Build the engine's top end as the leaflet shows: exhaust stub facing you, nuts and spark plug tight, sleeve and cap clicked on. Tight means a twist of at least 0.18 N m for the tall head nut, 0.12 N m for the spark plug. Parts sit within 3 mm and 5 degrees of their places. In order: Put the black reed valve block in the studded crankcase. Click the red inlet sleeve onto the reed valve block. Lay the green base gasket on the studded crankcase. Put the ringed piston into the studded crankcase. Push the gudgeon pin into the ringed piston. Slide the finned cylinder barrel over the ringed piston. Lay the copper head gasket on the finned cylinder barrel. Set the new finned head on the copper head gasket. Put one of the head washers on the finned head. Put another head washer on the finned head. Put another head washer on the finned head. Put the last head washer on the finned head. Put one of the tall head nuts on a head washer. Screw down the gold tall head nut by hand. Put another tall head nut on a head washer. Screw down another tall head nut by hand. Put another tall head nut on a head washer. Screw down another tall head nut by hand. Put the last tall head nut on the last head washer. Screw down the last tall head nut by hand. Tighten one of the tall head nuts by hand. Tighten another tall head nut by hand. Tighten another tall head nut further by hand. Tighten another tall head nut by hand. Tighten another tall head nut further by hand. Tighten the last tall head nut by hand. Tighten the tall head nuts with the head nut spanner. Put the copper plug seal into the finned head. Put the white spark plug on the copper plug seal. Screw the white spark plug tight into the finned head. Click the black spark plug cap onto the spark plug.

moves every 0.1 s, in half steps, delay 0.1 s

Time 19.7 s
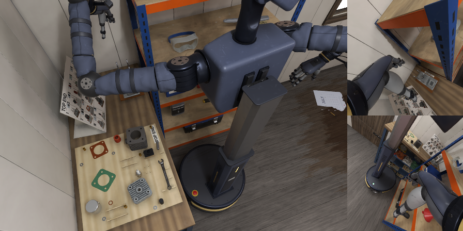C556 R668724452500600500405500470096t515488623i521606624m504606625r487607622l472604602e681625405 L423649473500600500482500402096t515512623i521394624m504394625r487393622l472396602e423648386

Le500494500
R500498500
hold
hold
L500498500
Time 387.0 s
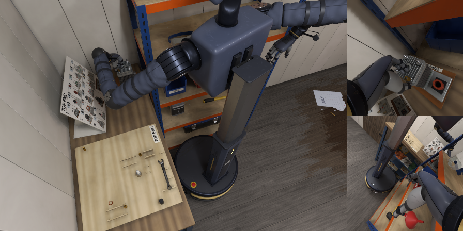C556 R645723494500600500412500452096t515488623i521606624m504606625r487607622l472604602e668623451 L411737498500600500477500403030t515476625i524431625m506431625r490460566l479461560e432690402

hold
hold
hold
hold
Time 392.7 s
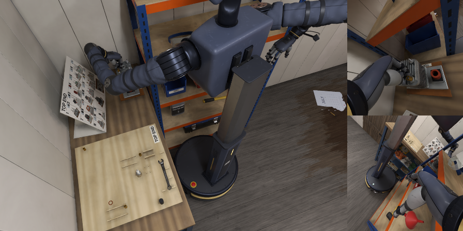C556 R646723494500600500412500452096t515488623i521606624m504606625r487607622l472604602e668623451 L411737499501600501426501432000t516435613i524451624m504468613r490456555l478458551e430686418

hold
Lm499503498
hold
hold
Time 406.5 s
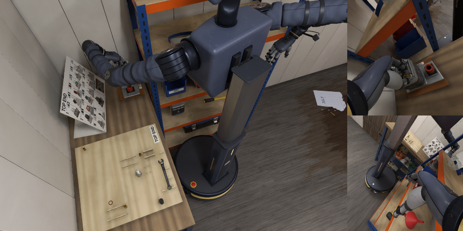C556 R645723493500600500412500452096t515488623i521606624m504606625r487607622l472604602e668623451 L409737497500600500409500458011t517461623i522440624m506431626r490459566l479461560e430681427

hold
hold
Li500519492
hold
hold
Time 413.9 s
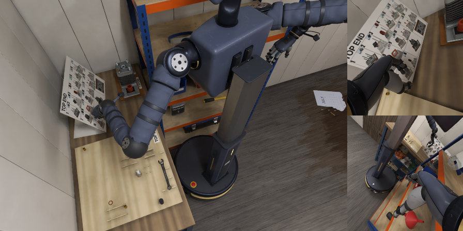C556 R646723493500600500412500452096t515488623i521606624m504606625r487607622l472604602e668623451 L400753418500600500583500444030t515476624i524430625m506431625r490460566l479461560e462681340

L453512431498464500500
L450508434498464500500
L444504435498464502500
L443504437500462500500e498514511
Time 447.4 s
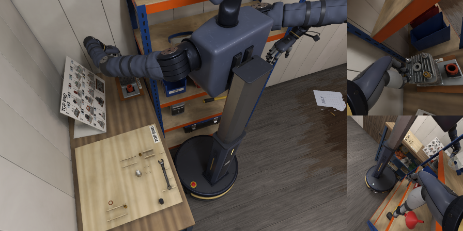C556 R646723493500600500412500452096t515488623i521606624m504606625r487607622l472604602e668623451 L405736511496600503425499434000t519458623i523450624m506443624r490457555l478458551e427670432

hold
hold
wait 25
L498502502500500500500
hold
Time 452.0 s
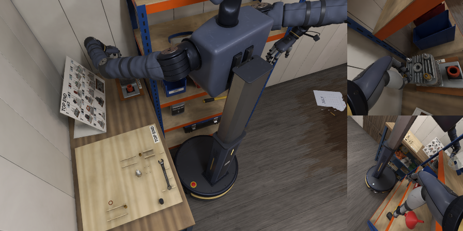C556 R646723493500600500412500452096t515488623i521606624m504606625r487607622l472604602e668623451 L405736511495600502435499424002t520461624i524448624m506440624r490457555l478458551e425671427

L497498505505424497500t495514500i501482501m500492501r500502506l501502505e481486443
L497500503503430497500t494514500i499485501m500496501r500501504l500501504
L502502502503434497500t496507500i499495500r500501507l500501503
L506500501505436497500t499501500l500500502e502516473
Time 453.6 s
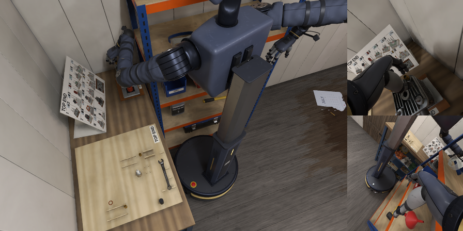C556 R646723493500600500412500452096t515488623i521606624m504606625r487607622l472604602e668623451 L404736512495600505596504529029t515475625i523431625m507432625r490460566l478461560e441690437

L506500499500466498500
L503500497498492500500
hold
hold
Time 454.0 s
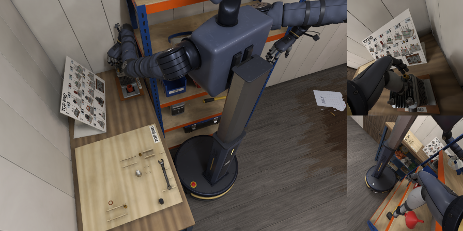C556 R646723494500600500412500452096t515488623i521606624m504606625r487607622l472604602e668623451 L405736512495600503581502559029t515475625i523431625m507432625r490460566l478461560e446688447

hold
hold
L500500502
hold
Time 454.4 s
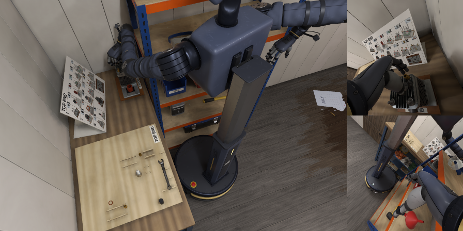C556 R646723494500600500412500452096t515488623i521606624m504606625r487607622l472604602e668623451 L405736512495600503581502559029t515475625i523431625m507432625r490460566l478461560e446688447

hold
Lt500498500m500501500
Lt500493500i500504500m500505500
hold
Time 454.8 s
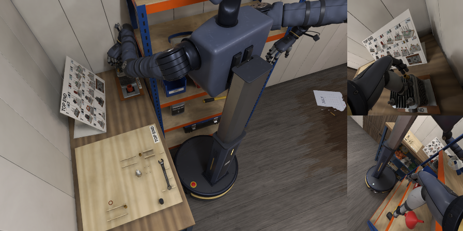C556 R646723493500600500412500452096t515488623i521606624m504606625r487607622l472604602e668623451 L405736512495600503581502559029t515475625i523431625m507432625r490460566l478461560e446688447

L500500500500502500500t500494500i500504500m500505500
L500500500500510500500t500494500i500504500m500505500
L498500498498546500500t500494500i500504500m500505500
L498500498495586503500t500494500i500505500m500506500e452514415
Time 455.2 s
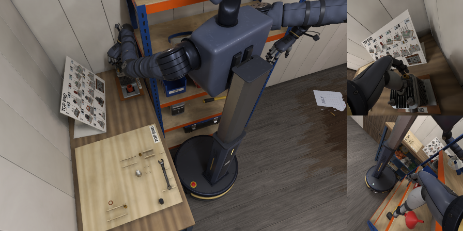C556 R646723494500600500412500452096t515488623i521606624m504606625r487607622l472604602e668623451 L405736512495600503583502556015t515467625i523436625m507438626r490460566l478461560e446688446

L500502498495606503500i500505500m500500499
L499502496494610501500t500499499i500505500
L500502498495610503500i500505500
L498502498495610503500i500505500e451468411
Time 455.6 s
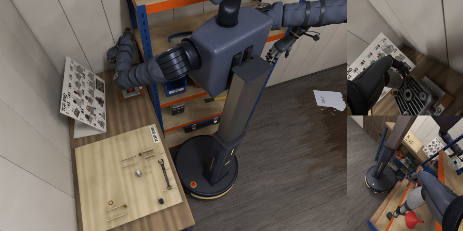C556 R646723493500600500412500452096t515488623i521606624m504606625r487607622l472604602e668623451 L405736512495600503599505487009t516465626i524442625m507440625r490460566l478461560e436690427

L498500498495608503500i500505500
L498498498496604501500t499495499i500501500
L498498498496594501500t500488497i499503498m499504499r500500498l501499498e468450466
L496498499498580500500t501483494i498506496m499507497r500500497
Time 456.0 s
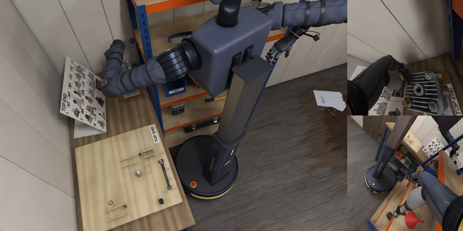C556 R646723493500600500412500452096t515488623i521606624m504606625r487607622l472604602e668623451 L406737512495600502559504419007t516465625i524446626m507439625r490460566l478461560e427682411

L494498501498574500500t501482493i498507497r500500497l501500497
L493498504498572502500m500507497r500500497l501500497
L491496504498570502500t498485494i499503499r500500497
L493496504498570500500r500500497l500500498
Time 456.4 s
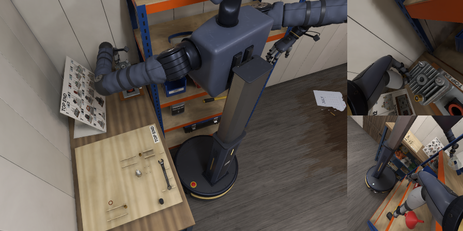C556 R646723493500600500412500452096t515488623i521606624m504606625r487607622l472604602e668623451 L406737511494600502505502400000t519460624i523449624m506441624r490460562l479461556e423675410

L493498506496576501500t496486494r500500497l500500498
L493498506497582503500
L495496507498574500500t495488495i500503499m500507497r500499497l500499498
L496496509500542500500l500499498
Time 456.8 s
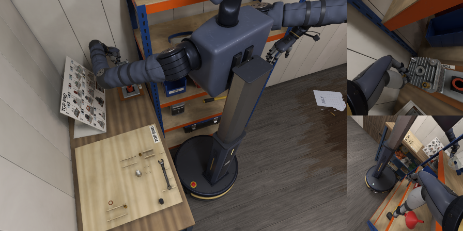C556 R646723493500600500412500452096t515488623i521606624m504606625r487607622l472604602e668623451 L405737511494600502451499413000t519459623i522449624m506441624r490460559l479460554e425675421

Lt494488495
Lt493487495r500499499l500499499
hold
L498496511
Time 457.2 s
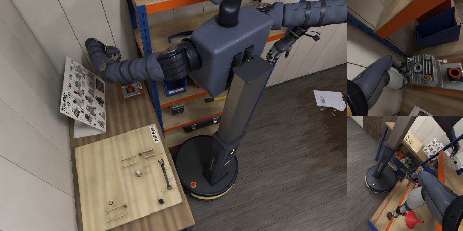C556 R646723493500600500412500452096t515488623i521606624m504606625r487607622l472604602e668623451 L405737511494600503435498424000t520460623i523450624m506441624r490459557l479459552e426674426

Lt492487494i499502499r499499499l500499499e493482506
L498496509e489474505
Le489474505
Le491476506
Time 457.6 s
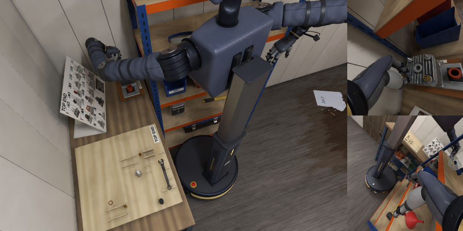C556 R646723493500600500412500452096t515488623i521606624m504606625r487607622l472604602e668623451 L405737511494600502435498424000t519460623i523450624m506441624r490458556l478458551e425671426

L496496509
hold
Lt491486495i500501500r500499500
hold
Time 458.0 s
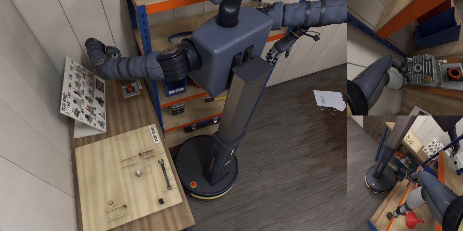C556 R646723493500600500412500452096t515488623i521606624m504606625r487607622l472604602e668623451 L405737511494600503435498424000t519460623i523450624m506441624r490458556l478458551e424668426

hold
hold
L498502502500500500500
hold
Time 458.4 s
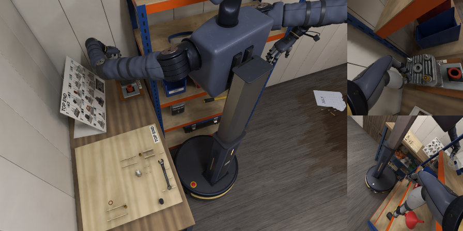C556 R646723493500600500412500452096t515488623i521606624m504606625r487607622l472604602e668623451 L405736511494600503435498424000t518460624i523450624m506441625r490457556l478458551e424668426

Li500499500m499509496
hold
L498502502
L498502502
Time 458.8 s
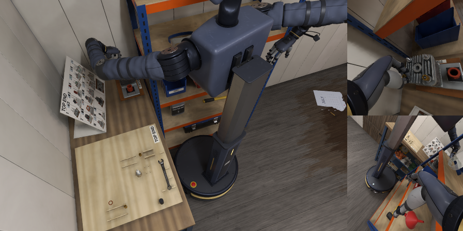C556 R646723493500600500412500452096t515488623i521606624m504606625r487607622l472604602e668623451 L405737510494600503435498424000t516460624i523449624m506440625r490457556l478458551e424668426

Lt494488494i499504498
hold
Lt495491496i499503499m500508497
L496498509500498500500t498497499i500498501m500503499
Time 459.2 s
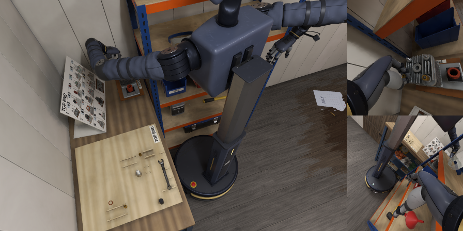C556 R646723493500600500412500452096t515488623i521606624m504606625r487607622l472604602e668623451 L405737510494600503435498424000t515460623i522452622m506440625r490457556l478458551e424669425

L495496513500494500500t500500501i501496501m500499500
Lt500502500i501495501m500497500
L496498511502492500500t499502500i501494501m500496500
L496498511504464499500t499503499i501493501m500496500
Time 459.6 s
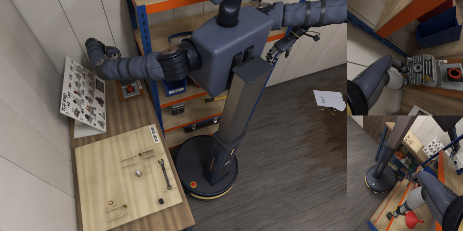C556 R646723493500600500412500452096t515488623i521606624m504606625r487607622l472604602e668623451 L405737511494600502437498422004t517463624i523450623m506438625r490457556l478458551e424668426

L496498509504432499500t499512500i502482502m500491500r500502504l500502503
L495498505506424499500t498513499i501481501m500494500l500501503
L498500500505432497500i499487501m501498501r500502507l501502506e484478458
L500500500505438497500t499503500i499497500m501501500r500500504l500501504
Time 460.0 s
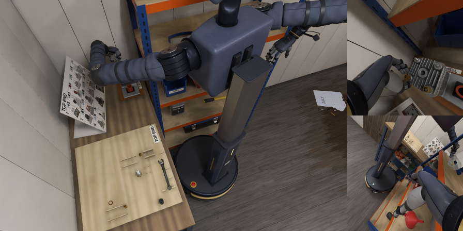C556 R646723493500600500412500452096t515488623i521606624m504606625r487607622l472604602e668623451 L405737512494600502477501403030t515475624i525430625m506430625r490459559l478459553e421667416

L502498502504442499500t500499501i499502500r500500504l500500503
L504500501504442499500i500503500l500500502e499500486
L500498502504442499500r500500502
L500500500503442497500t500499500r500500502
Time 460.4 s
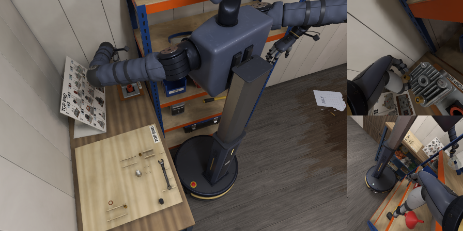C556 R646723493500600500412500452096t515488623i521606624m504606625r487607622l472604602e668623451 L405736512494600502516503401030t515476624i524431625m507431625r490459564l478460558e419664412

L500500500503432497500l501500501
L498500500506418499500r500501501
L498498502506408499500
L498500502506402499500l500501501e523532556
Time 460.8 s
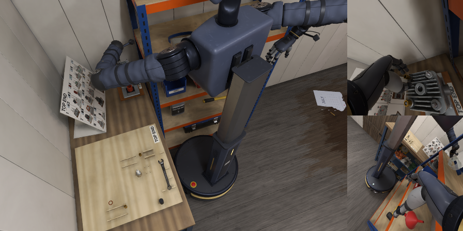C556 R646723493500600500412500452096t515488623i521606624m504606625r487607622l472604602e668623451 L405736512495600503569506428029t515475624i524431625m507431625r490460566l479460559e422670413

L500500502504400499500
L500500502504398499500
L500500500503398497500
L500502500503400497500e550512591
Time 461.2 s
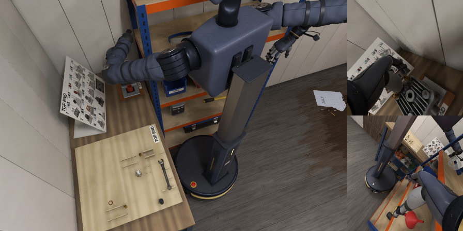C556 R646723494500600500412500452096t515488623i521606624m504606625r487607622l472604602e668623451 L405736512494600503600506494029t515475624i524431625m507431625r490460566l478461560e428677427

L502502500503400497500
L502500500503398497500
L504500499502422498500
L504500499500462498500
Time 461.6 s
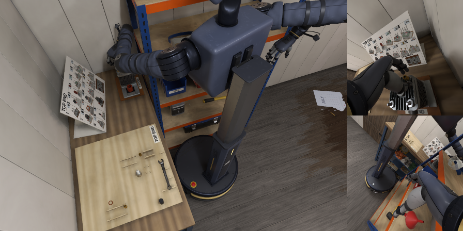C556 R646723493500600500412500452096t515488623i521606624m504606625r487607622l472604602e668623451 L404736512494600503578503563029t515475624i524431625m507431625r490460566l478461560e439679446

L502500498
hold
hold
Lt500495500i500504500m500504500
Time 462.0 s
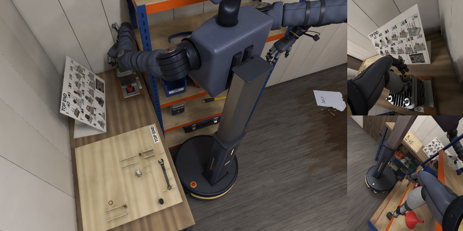C556 R646723493500600500412500452096t515488623i521606624m504606625r487607622l472604602e668623451 L405736512494600502572503570029t515475624i524431625m507431625r490460566l478461560e442678451

L500500502500502500500
Lt500495500i500504500m500504500
L500500500500510500500t500496500i500504500m500504500
L498500498498544500500t500496500i500504500m500504500
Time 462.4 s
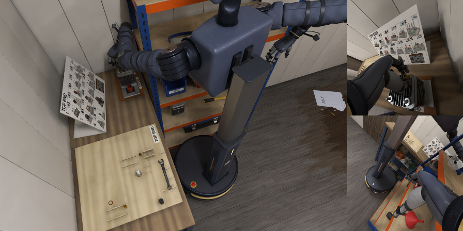C556 R646723494500600500412500452096t515488623i521606624m504606625r487607622l472604602e668623451 L405736512494600502573503568019t515470624i524436625m507436625r490460566l478461560e442678451

L498500498496580501500t500496500i500504500m500504500e448504426
L499502496494596501500t500495500i500504500m500505500
L499502496494600501500t500496500i500504500m500504500
L500500498494600501500t499500500i500505500m500505500e449482411
